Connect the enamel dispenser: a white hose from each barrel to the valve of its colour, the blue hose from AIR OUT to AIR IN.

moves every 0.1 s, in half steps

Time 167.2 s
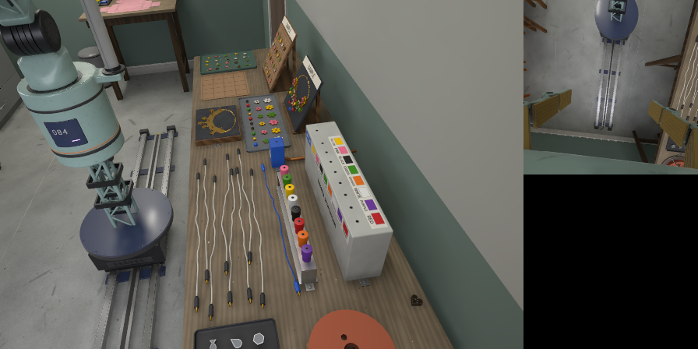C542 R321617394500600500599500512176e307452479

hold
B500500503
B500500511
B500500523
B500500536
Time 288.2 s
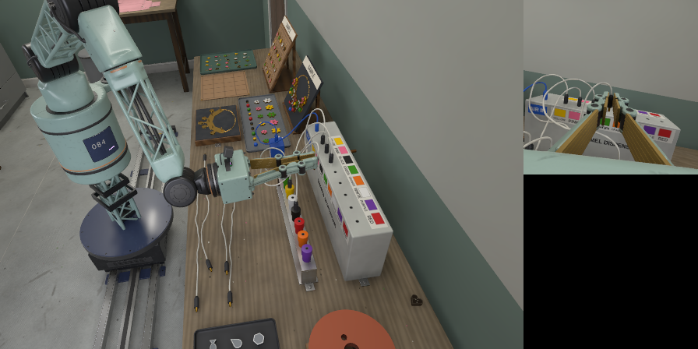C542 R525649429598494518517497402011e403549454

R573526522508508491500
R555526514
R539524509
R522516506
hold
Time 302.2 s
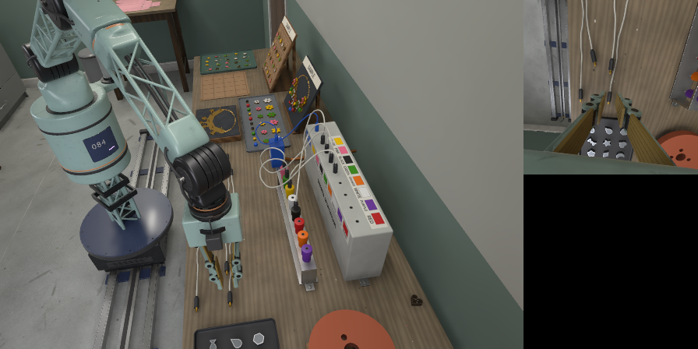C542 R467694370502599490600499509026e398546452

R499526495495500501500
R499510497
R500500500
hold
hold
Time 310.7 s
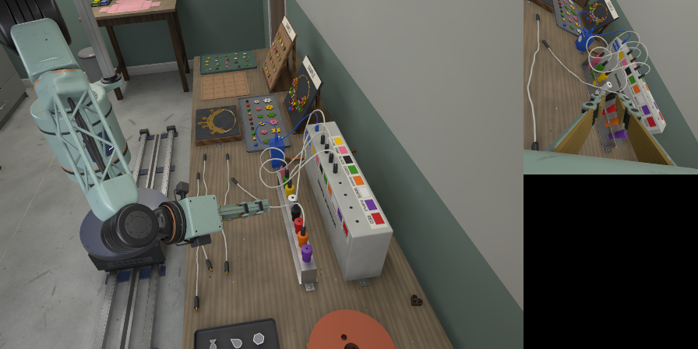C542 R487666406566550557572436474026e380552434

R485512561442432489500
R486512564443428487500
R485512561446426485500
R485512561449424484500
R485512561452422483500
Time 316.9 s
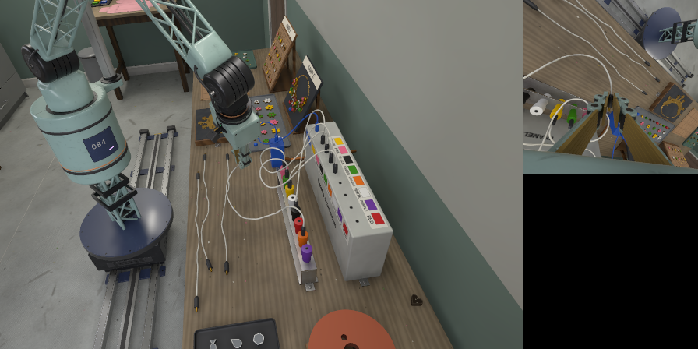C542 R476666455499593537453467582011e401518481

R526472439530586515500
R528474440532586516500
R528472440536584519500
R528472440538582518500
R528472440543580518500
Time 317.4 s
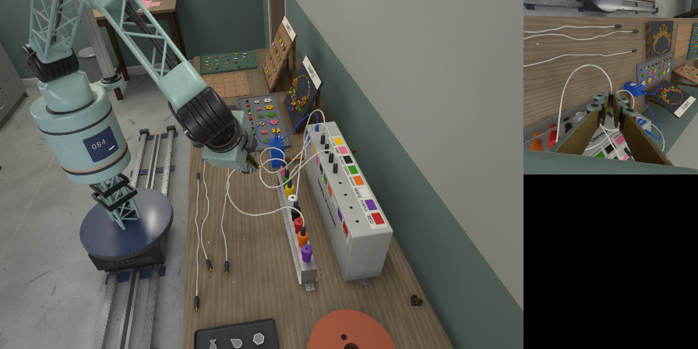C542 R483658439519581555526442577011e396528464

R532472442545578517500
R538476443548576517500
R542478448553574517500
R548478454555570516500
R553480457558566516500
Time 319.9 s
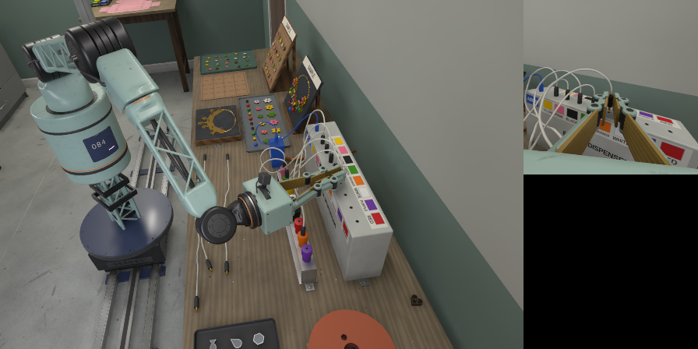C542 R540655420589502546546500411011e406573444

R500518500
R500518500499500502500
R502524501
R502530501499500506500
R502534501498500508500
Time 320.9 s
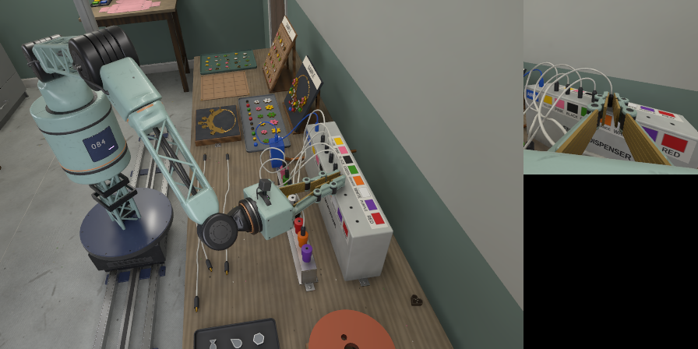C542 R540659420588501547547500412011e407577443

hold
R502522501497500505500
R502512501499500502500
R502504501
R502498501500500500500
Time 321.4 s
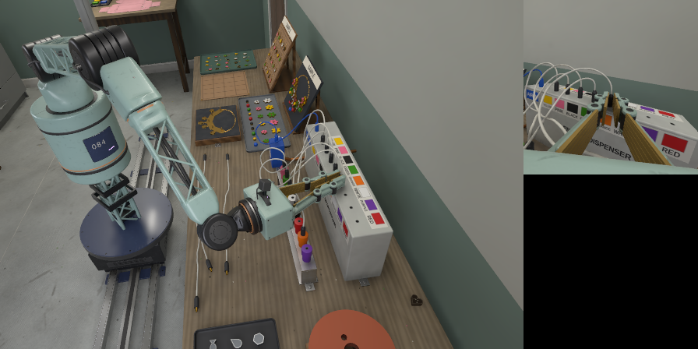C542 R540659420588501547547500412011e407577443

hold
hold
R502498501500500500515
hold
hold
hold
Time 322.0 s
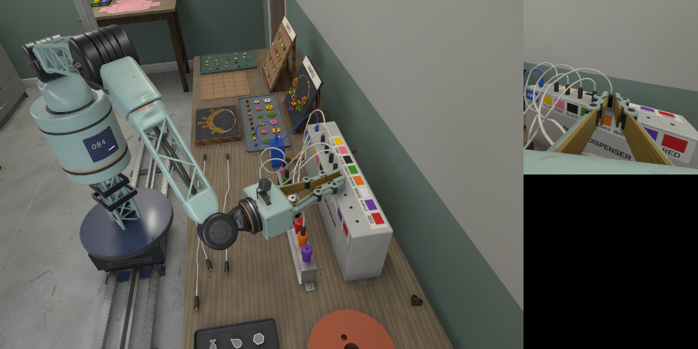C542 R540658420588501547547500411022e407576443

R500500500
hold
R497498498
R479494488
R458486477
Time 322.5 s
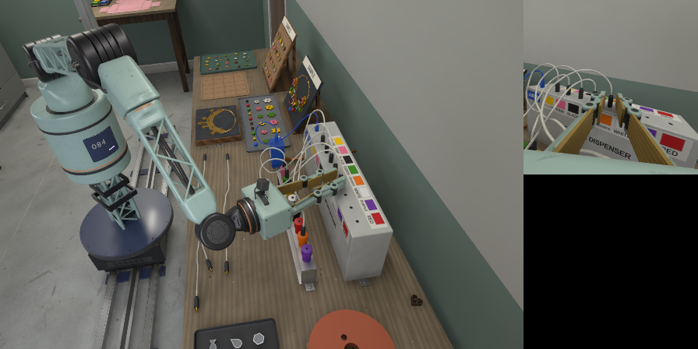C542 R537657418589501546546500411026e406575443

R435480464496498502500
R424476460490494506500
R417474456476484514500
R415474455462474522500
R415482455451470529500
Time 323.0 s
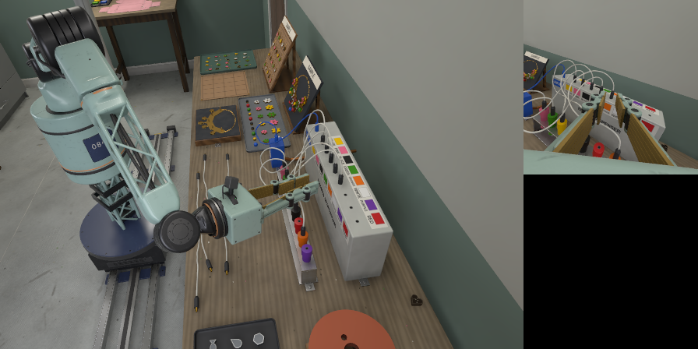C542 R517651408582519553556488418026e393564437

R414496457447468531500
R416510465447468531500
R419526469444468532500
R423540478444468532500
R425548482444468532500
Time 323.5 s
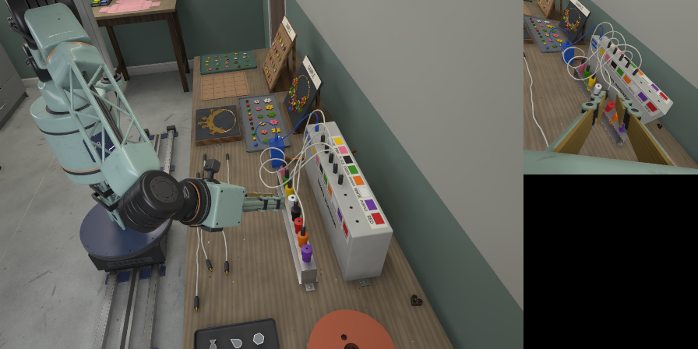C542 R495657400557563552580473446026e386550439

R427552485443468534500
R428554488443468534500
R430554489442470536500
R428556488442470536500
R432556490442468536500
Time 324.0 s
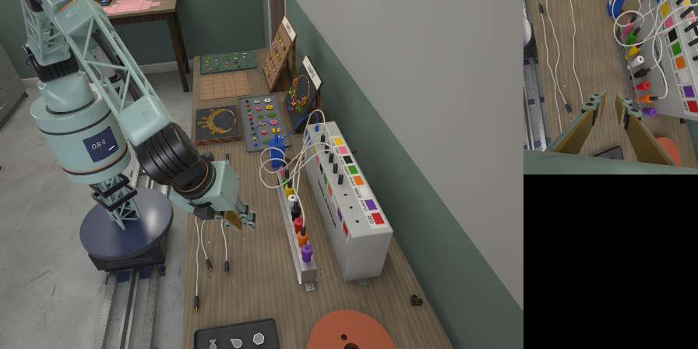C542 R477671396526593526596478482026e388535451

R434560489442468536500
R443570490445472535500
R451574492450474531500
R467574492464480523500
R481566493478488515500
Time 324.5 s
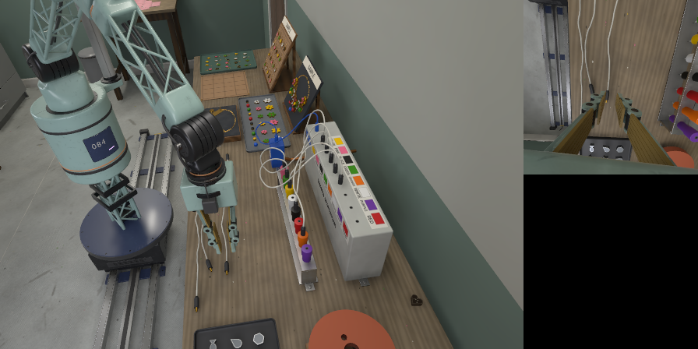C542 R464690394504600492600497508026e396529464

R491556492488496509500
R496542495
R498524496
R499510497
R500502500
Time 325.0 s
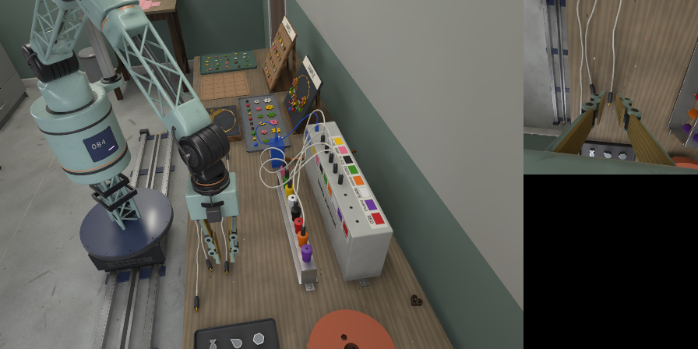C542 R463697393501599488600500509026e400533463

hold
hold
hold
R499514497
R500528496
R500536496
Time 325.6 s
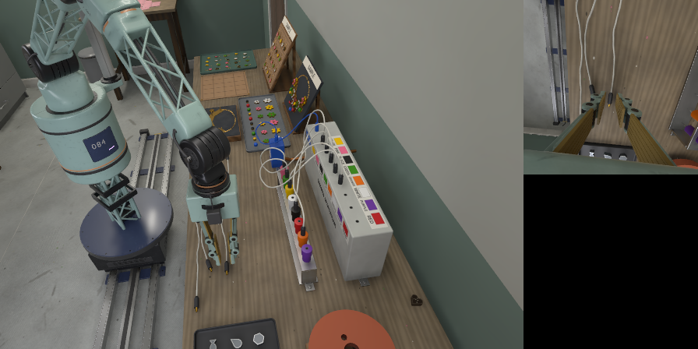C542 R463700392501599488600501509026e401535462

R499530497
R499518497
R499510497498498499474
hold
hold
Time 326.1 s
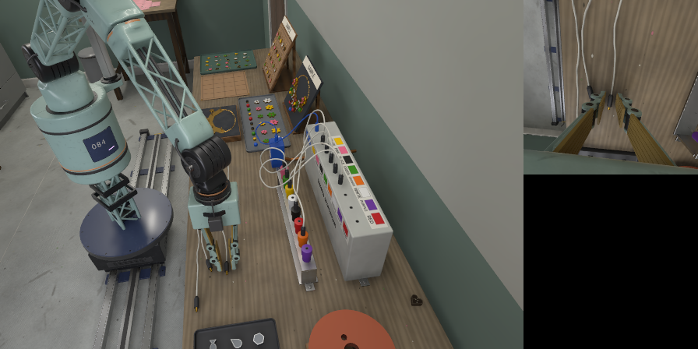C542 R463705392501599488600500510022e402538461

hold
hold
hold
R500496500
R500476500501502498500
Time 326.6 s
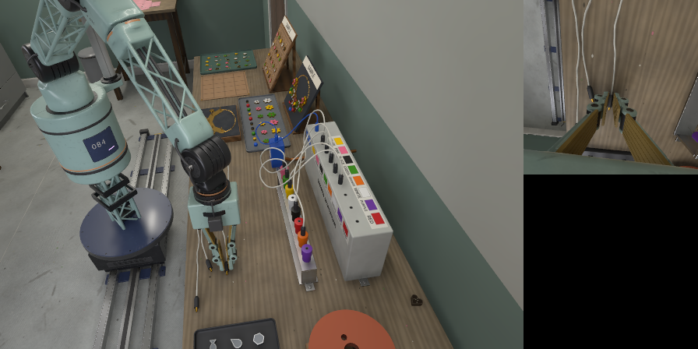C542 R463705392501599488600500510011e401538461

R502450501504504498500
R502424501518512490500
R504418505532522481500
R511420509544530472500
R519428516549534468500
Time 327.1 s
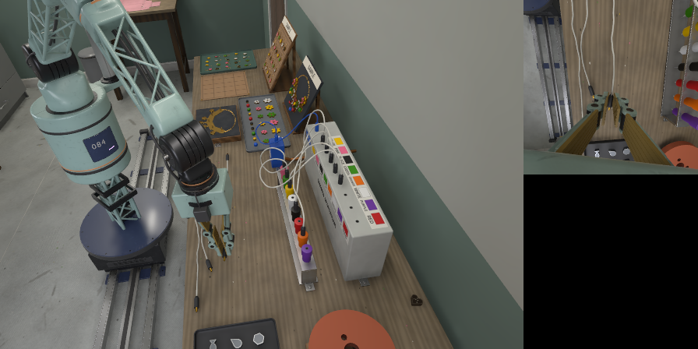C542 R464687393511599503599489494011e392530458

R526440522552534466500
R535446532555536462500
R541456540556538461500
R544464544556538461500
R547472546556536461500
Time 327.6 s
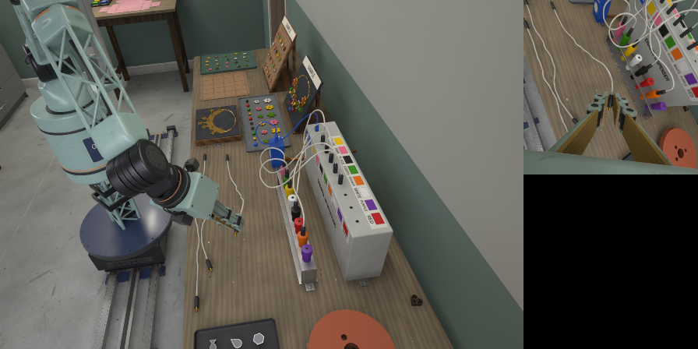C542 R473674402545583534585473454011e380531448

R548476549556536461500
R550480550556538461500
R551482551553538461500
R553486552553538461500
R556492551555538462500
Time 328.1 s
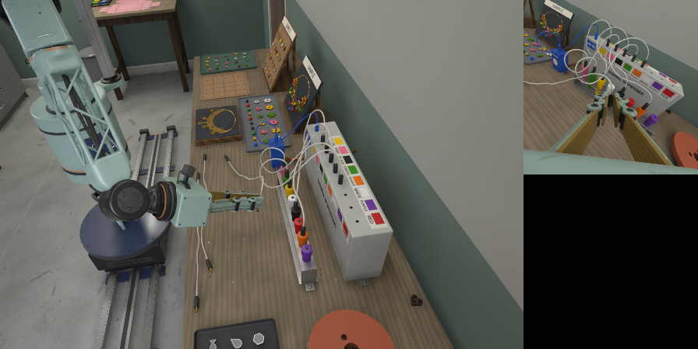C542 R486668415579545542555480419011e378538441

R561500550551536465500
R567510548544532468500
R568516542532524477500
R562522532518514485500
R549522524
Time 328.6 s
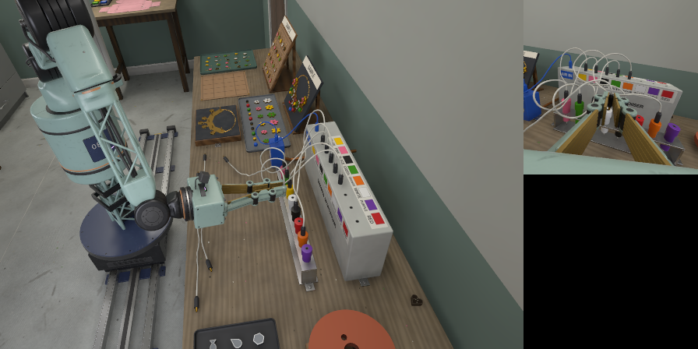C542 R503670426594513530531499405011e391553441

R536518514
R520510509
R510506503
hold
R500500500
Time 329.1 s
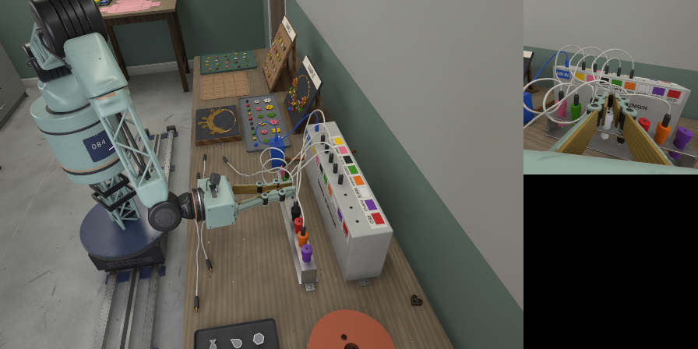C542 R508673428595512530530500405011e395556442

hold
hold
R500506500
R500512500
R500516500
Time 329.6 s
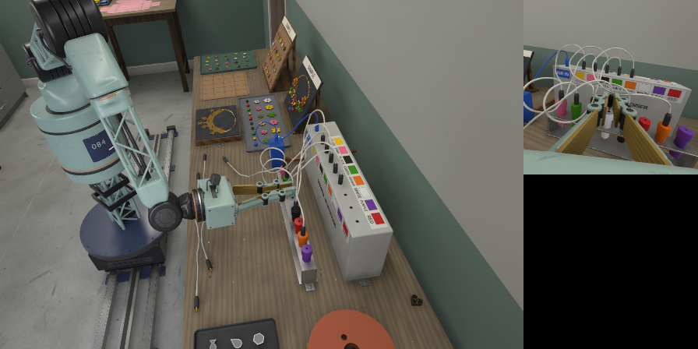C542 R508674428595512530530500405011e395557442

R500518500
R500520500
R502524501501500503500
R502530501499500506500
R502534501498500508500
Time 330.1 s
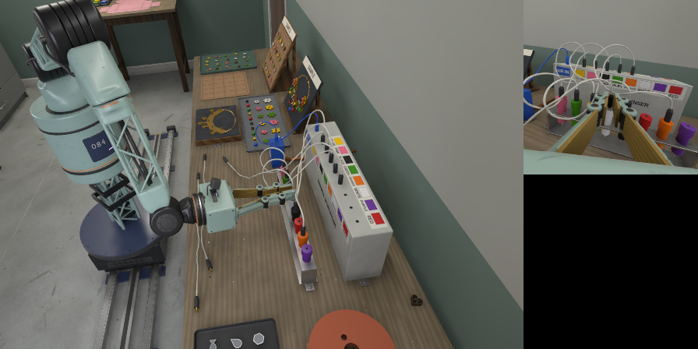C542 R508676428595511531531500405011e396560441

R503538502497502510500
R503540502498502511500
R502534501
hold
hold
R502522501499500506500
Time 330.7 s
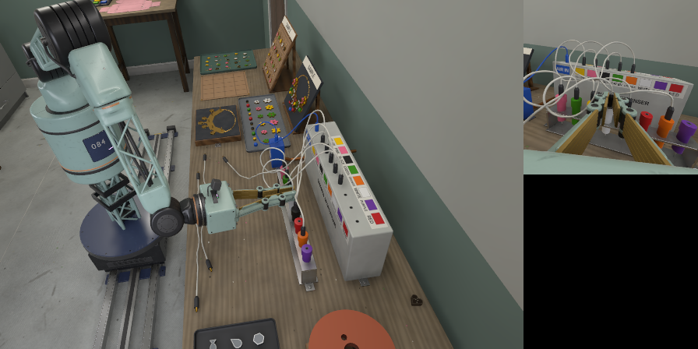C542 R508678428595512530530500405011e396561441

R502512501498500503500
R502504501499500502500
R502498501
R500496500500500500500
hold
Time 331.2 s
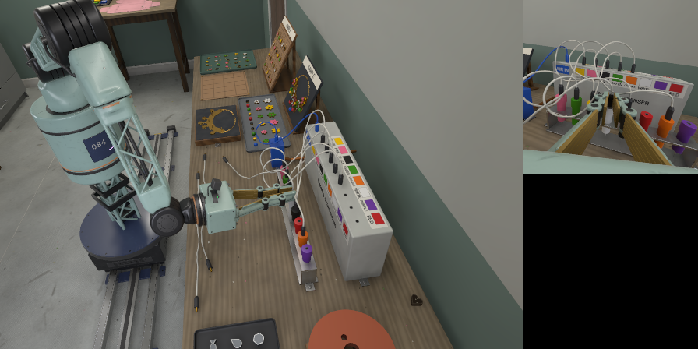C542 R508678428595512530530500405011e396560441

hold
R500496500500500500515
hold
hold
R500502500
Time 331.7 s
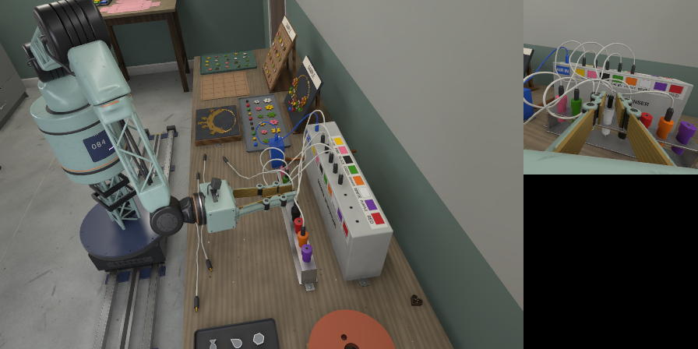C542 R508677428595512530530500405026e396560441

R497502498
R476494493
R454484484
R433468477493494500500
R425458477481486501500
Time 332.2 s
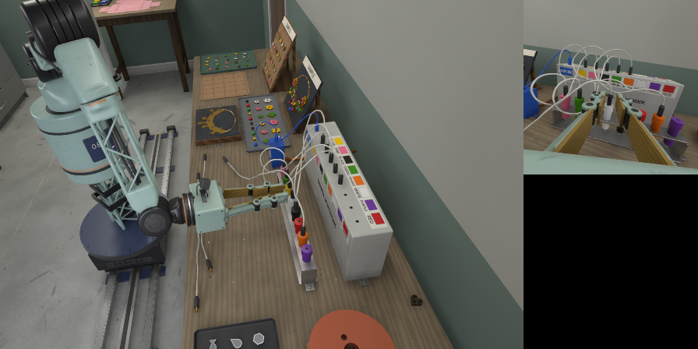C542 R500674425594512530531498405026e390556439

R426450491462472501500
R438454510443458502500
R456472532434448498500
R465492547433444496500
R473506554435442492500
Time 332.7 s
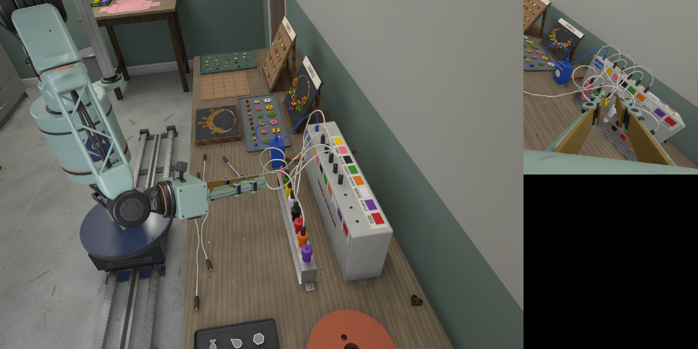C542 R485665429581530550559457431026e380541441

R475508555437440489500
R477512556441438486500
R480514558442436484500
R480512558444434481500
R480512558445432479500
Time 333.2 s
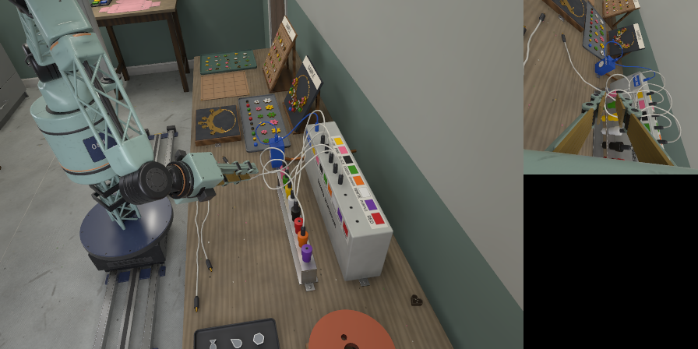C542 R479668444556552565569427500026e385534449

R480514558449430477500
R479512560451428476500
R480516558454428475500
R480514558456426476500
R479512560459424476500
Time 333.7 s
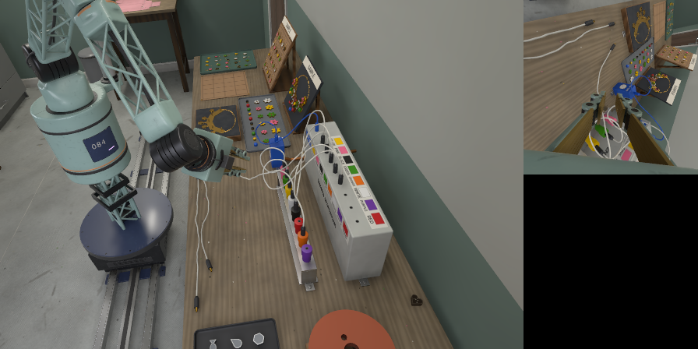C542 R473671458529571564529429564026e392526463

R481514561461422475500
R479514560464420474500
R479514560467418474500
R479512560469418475500
R477512559470416476500
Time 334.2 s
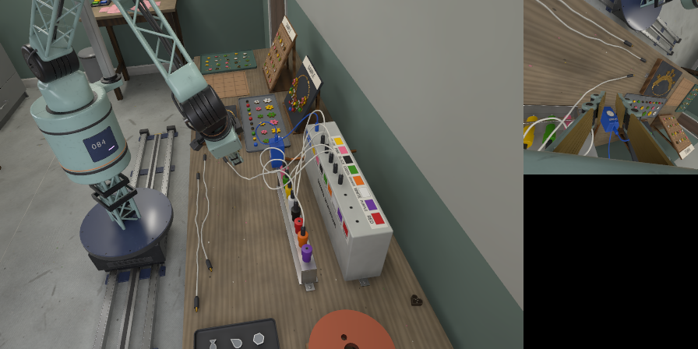C542 R468675474507585552459455579026e399517480

R478514561473416475500
R478514561476416477500
R477514559478414478500
R477512559478412478500
R476516558480414479500
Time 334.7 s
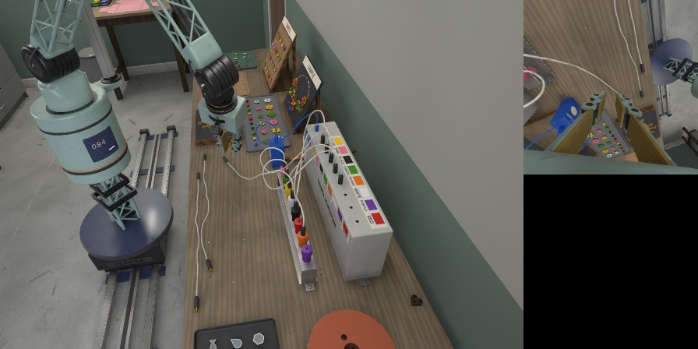C542 R462679489495594532406485530026e402507499

R477520559481414482500
R476532558482414483500
R475542559484416484500
R478554550488436488500
R482560538492460493500
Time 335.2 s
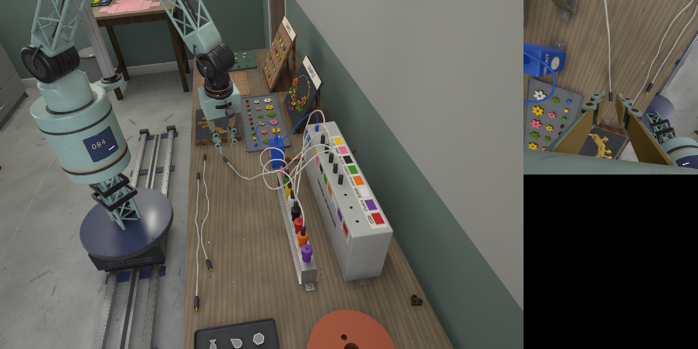C542 R456688504494599513408500460026e405503516

R489554523497482498500
R492542514
R500522504500500500500
R497510501
hold
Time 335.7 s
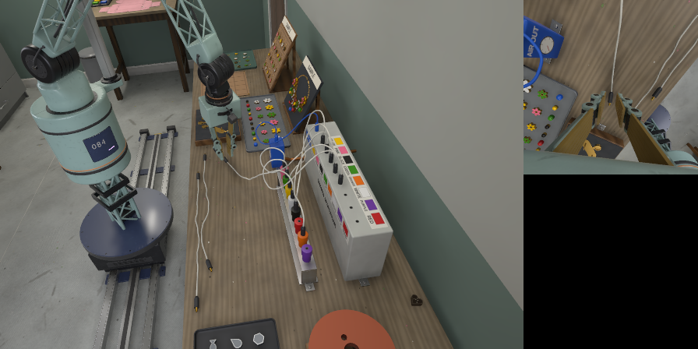C542 R454697508494599510412500452026e411507517

hold
hold
R500514500
R499530502
R499536502
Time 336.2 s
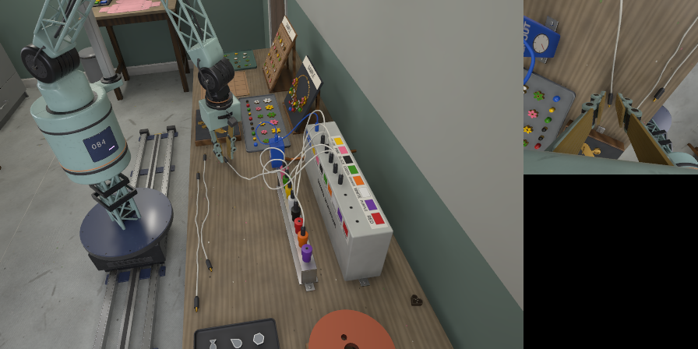C542 R454701508494599511412500452026e412509516

R498526503
R498516503
R499510502501500498474
R500504500
hold
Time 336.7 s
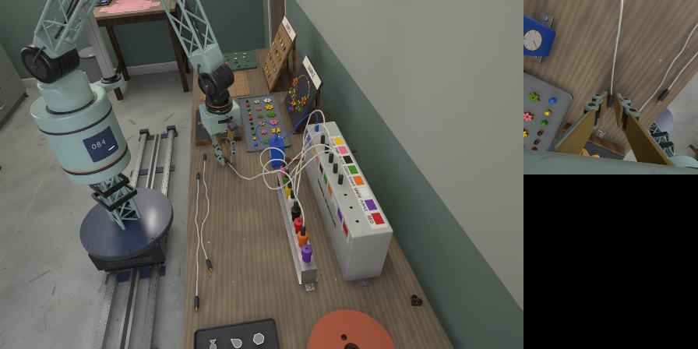C542 R454705508494599511412500452014e415512515

hold
hold
hold
R500496500
R500474500
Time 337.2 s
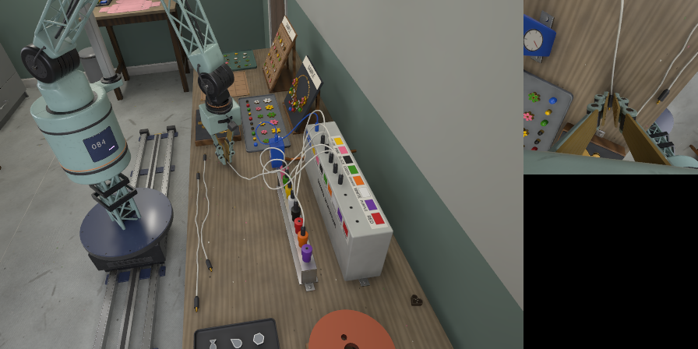C542 R454704508494599511412500452011e415512515

R501446498500504500500
R502416492501518503500
R508404482504536505500
R516406465509558508500
R523416449512578512500
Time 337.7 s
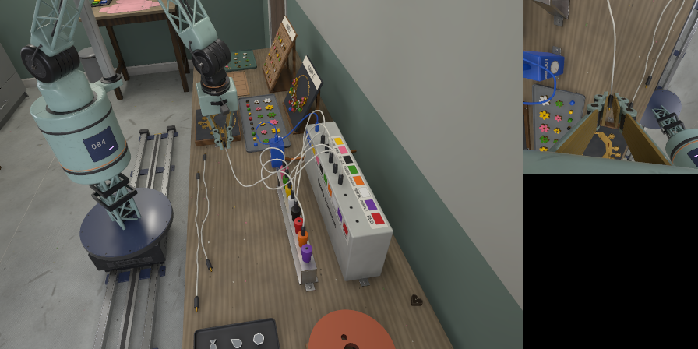C542 R456682503496599515402499483011e402500516

R530432434515592514500
R532448426515596514500
R535462421518596513500
R536470419518594513500
R535474416521592515500
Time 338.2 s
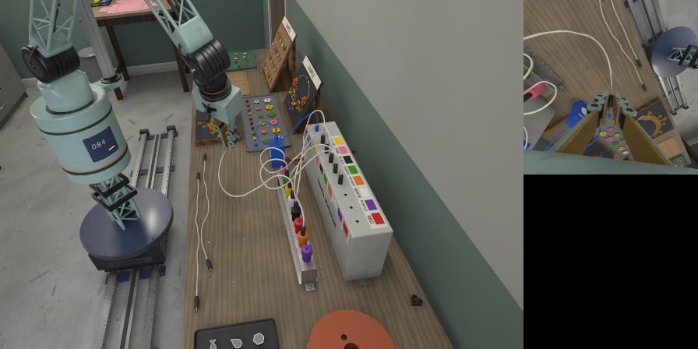C542 R464670484503595531423482561011e395501501

R535474416524592514500
R535474416526592515500
R535474416528592516500
R536474415530590515500
R535472416535586516500
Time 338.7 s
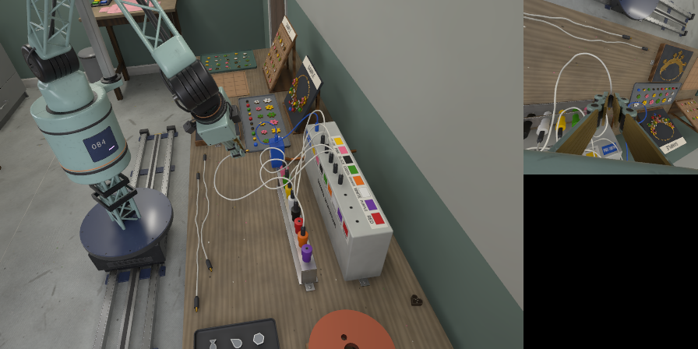C542 R473662462519587545494455589011e391508483

R535472416539586516500
R535474416541584517500
R536474415544582516500
R536474415548580517500
R538476416551576516500
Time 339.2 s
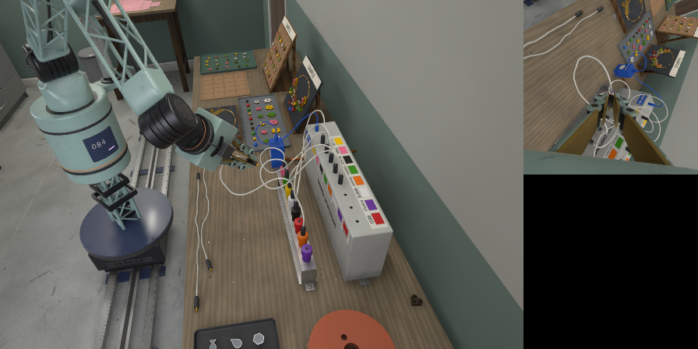C542 R482655440541573555558433547011e386518465

R544476417555574514500
R553478422559572514500
R558480425562570513500
R568484431565566512500
R574484437568562510500
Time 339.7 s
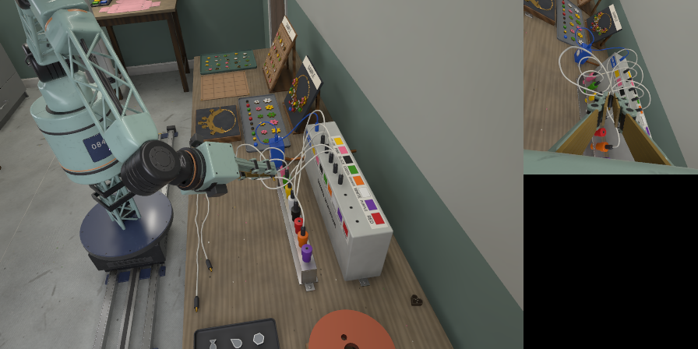C542 R496649421564552557575441469011e384533450

R583490445572558507500
R588492449574554504500
R592494454575548502500
R597498457573544501500
R603504463563534500500
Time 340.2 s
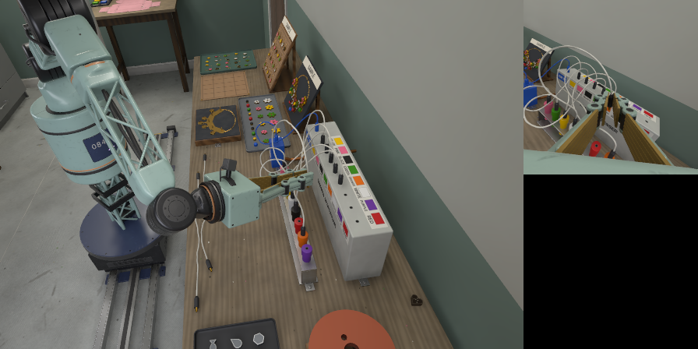C542 R520647409583523551555486418011e391554441

R602512472546526497500
R593520487528516496500
R578526502515512495500
R558526508
R540524512
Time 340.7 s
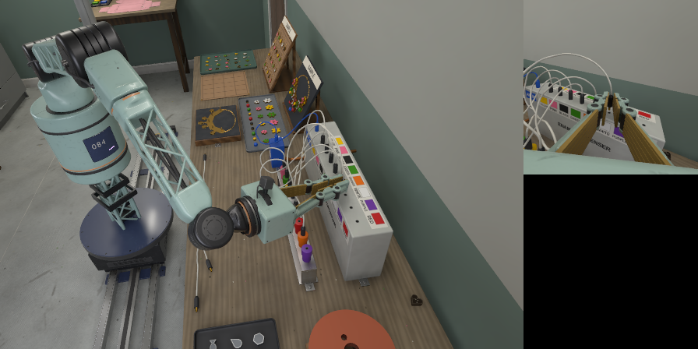C542 R540652408587512547548500412011e402573440

R521516508
hold
hold
hold
hold
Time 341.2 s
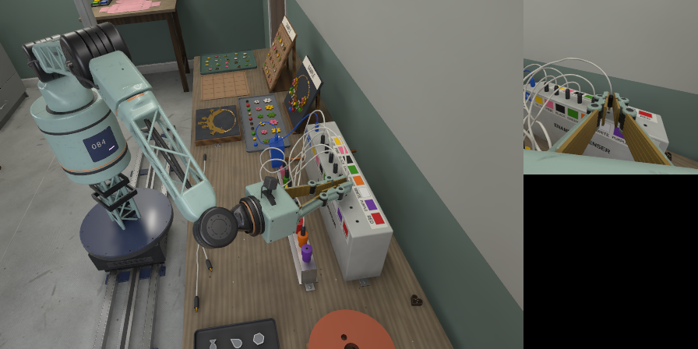C542 R541653408588512546546500411011e403574441

hold
hold
hold
hold
hold
R500506500
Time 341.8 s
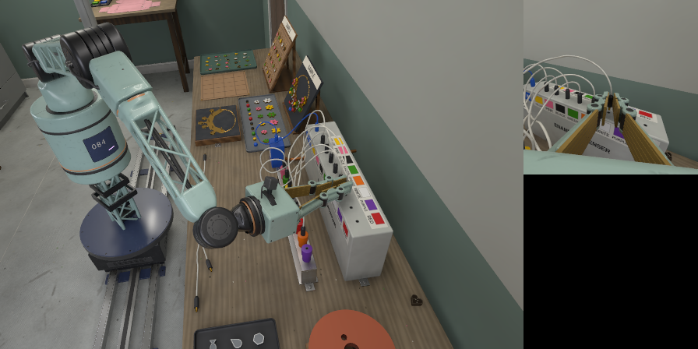C542 R541653408588512546546500411011e404574441

R500512500502500501500
R500516500
R502516501
R502518501
R502524501498500503500
